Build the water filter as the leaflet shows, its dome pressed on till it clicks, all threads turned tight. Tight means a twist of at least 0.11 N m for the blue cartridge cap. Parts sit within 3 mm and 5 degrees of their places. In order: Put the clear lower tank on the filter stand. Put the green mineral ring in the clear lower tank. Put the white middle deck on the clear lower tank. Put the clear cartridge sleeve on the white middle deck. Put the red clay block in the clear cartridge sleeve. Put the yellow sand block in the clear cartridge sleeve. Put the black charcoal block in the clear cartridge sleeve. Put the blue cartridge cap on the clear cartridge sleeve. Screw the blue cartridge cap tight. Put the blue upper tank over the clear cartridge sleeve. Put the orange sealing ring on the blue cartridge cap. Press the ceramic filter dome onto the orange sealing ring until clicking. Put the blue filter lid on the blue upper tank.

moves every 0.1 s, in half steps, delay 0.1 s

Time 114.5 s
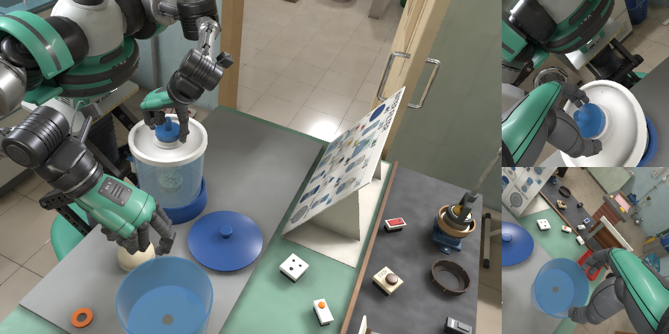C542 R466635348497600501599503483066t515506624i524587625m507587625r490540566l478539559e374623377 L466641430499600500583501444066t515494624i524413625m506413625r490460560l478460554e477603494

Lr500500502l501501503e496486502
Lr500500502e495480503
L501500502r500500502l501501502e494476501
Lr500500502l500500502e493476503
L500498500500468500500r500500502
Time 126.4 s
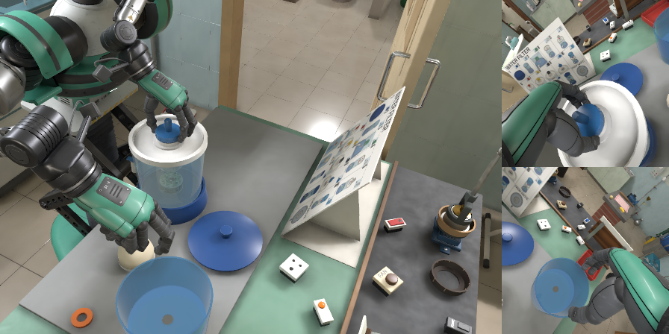C542 R465635348497600501599503483066t515506624i524587625m507587625r490540566l478539559e374623377 L466642429499600499406500535050t515486624i524422625m506421624r491460558l479460553e462561513

L499516503501606502500r499499499l500499499
L498518501501608502500
L498518501500608500500
L499518503500606500500r500499499l500499499
L500518500500606500500
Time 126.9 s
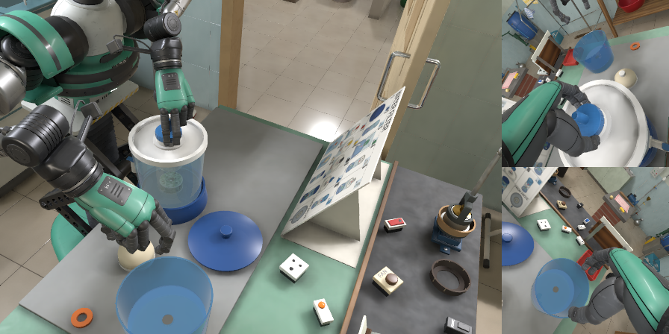C542 R466635348497600501599503483066t515506624i524587625m507587625r490540566l478539559e374623377 L466642429500600500477500597049t515486624i524421625m506421624r490459557l478459551e485571530

L502518499500606500500
L503518501500606500500
L502518499501606502500
L502518499501606502500
L500518500501598502500
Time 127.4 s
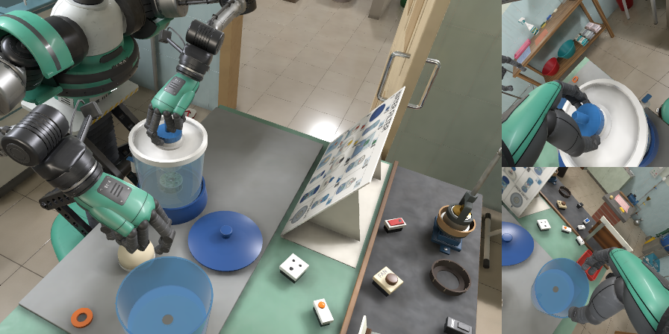C542 R465635348497600501599503483066t515506624i524587625m507587625r490540566l478539559e374623377 L466642429500600500568500574049t516486624i524421625m506421624r490458556l478458551e500600529

L500518500500582500500
L500518500500570500500
L500518500502566499500
L502516499502568499500
L501516497503568501500
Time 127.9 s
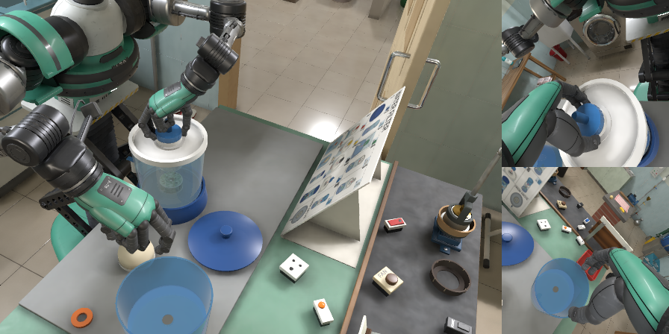C542 R465635348497600501599503483066t515506624i524587625m507587625r490540566l478539559e374623377 L466642430500600499599501511049t516486624i524421625m506421624r490458556l478458551e495610512

L500516500503556501500
L500516500502540499500
L502500499500494500500
hold
hold
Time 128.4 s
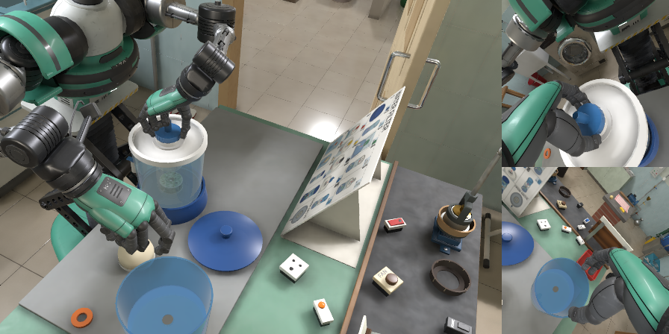C542 R465635348497600501599503483066t515506624i524587625m507587625r490540566l478539559e374623377 L466642429499600499599501486049t517485624i524421625m506421625r490458556l478458551e488611502

Lt502471494r500499499
hold
hold
R511510504500498500500t500506500i500494500m500494500 L500500500t501485498i499507499m500508499e499492498
R521522508501492502500t500511500i500488500m500489500 L500498500t499500500i499500500m500501500e499488498
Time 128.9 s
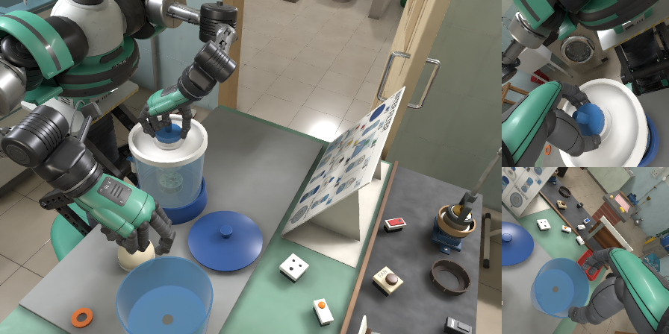C542 R466635348497600501599503484065t515506624i524587625m507587625r490540566l478539559e374623377 L466642429499600499599501487050t517486624i524421625m506421625r490457555l478458551e489611503

R531534510501482506500t500512500i500487500m500488500 Lt500501500i500499500m500499500r500501500e500492500
R538540511500470509500t500511500i500488500m500488500 Lt500501500i500498500m500498500
R541542512499462512500t500510500i500495500m500495500 Lt500501500i500498500m500498500
R542542514500456513500t500508500i500495500m500495500 Lt500502500i500497500m500497500
R542540514498454514500t500503500i500496500m500496500 Lt499507500i500494500m500493500r500501504l501502502
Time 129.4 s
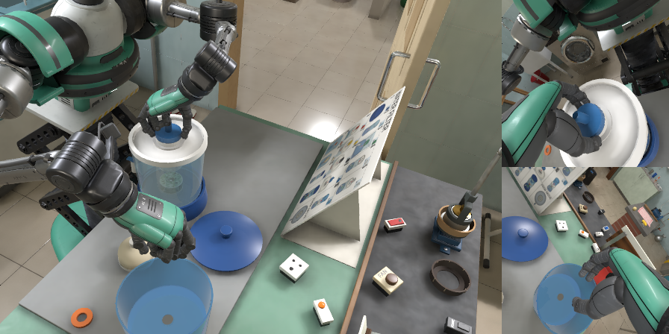C542 R475645350489599500599511509033t515523625i524571625m507571625r490540566l478539559e385628376 L466642429499600499599501487055t517488624i524418625m506418625r490458556l478458551e489609504

R542540516497454512500t500501500i500498500m500498500 L500494500t499506500m500495500r500501503l501502505
R541538517495454513500t500510497i499494499m499494498r500500498l501500499 L500468500t499503500i500497500r500501507l500501504
R541536516493454514500t500504499i499498500m500498500r500499500l501500500 L500440500l500501503
R539532517494458511500t500499500i500501500m500500501r500500501 L499434503r500500503
R536532516493462510500m500502501r500500501 L502442510r500500502l500500502
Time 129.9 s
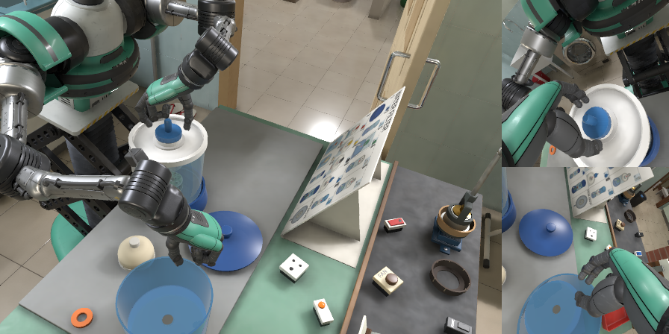C542 R486655354479597490584523549020t515531623i523565625m506565625r490540565l479539559e406630379 L466633429499600499599501486066t515494624i524413625m506413625r490460563l478461555e487606503

R528530513494472505500 L518460534500492500500r500500502l500500502e522478534
R519526509496484502500 L537476560500482500500
R511514506498492501500 L555486580500466500500r500500502l500500502
L567492588501450502500e564508625
L571498582501440502500l501500502e550506633
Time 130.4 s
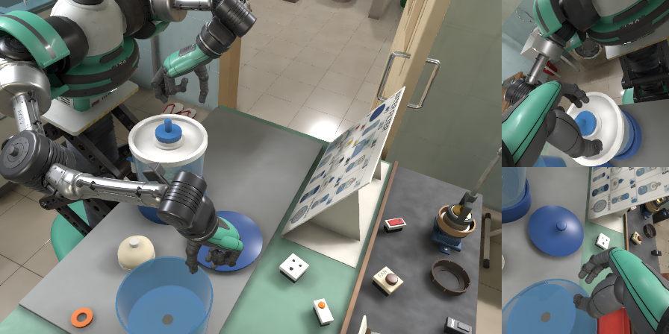C542 R491661356478596483572528563026t515527624i524568625m506567625r490540566l479539559e416630383 L476625443499600498600501505066t515494624i524413625m506413625r490460566l478461558e496603516

L567500573501434502500
L564502567502432499500
L565504565502432499500
L569506563500432500500e498502611
L569506563500432500500e489500606
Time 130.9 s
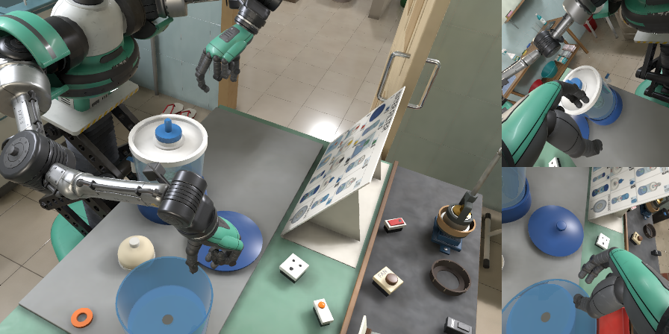C542 R491661356478596483572528563026t515527624i524568625m506567625r490540566l479539559e417630383 L494626462500600499578501563066t515494624i524413625m506413625r490460566l479461560e504605550

L569506563500432500500e482498599
L568508561500432500500
L569506563500432500500
L567508564500432500500
L567508564500432500500
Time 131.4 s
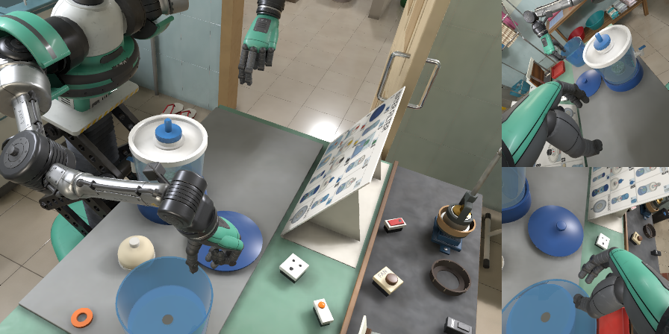C542 R491661356478596483573528563026t515527624i524568625m506567625r490540566l479539559e417630383 L513628480500600499523501597066t515494624i524413625m506413625r490460566l479461560e499606576

L567508564502434499500
L565508565502434499500e470498554
L563508566500432500500
L563506570500432500500
L564506576502434499500
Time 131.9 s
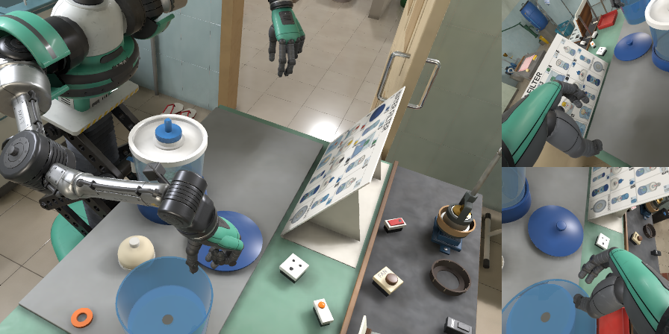C542 R491661356478596483573528563026t515527624i524568625m506567625r490540566l479539559e416630383 L531630497500600499460501592066t515494624i524413625m506413625r490460566l479461560e490607592

L565506584502442499500
L566506591500450500500
L553506581500466500500
L536504563502482499500
L518500534
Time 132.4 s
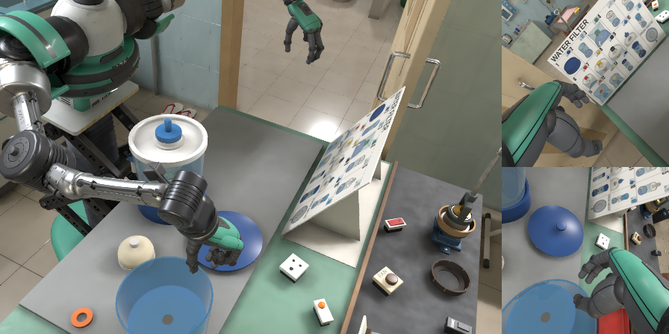C542 R491661356478596483573528563026t515527624i524568625m506567625r490540566l479539559e416630383 L547632519499600499424500565066t515494624i524413625m506413625r490460566l479461560e483610601

L505500511
hold
hold
hold
hold
R500518500
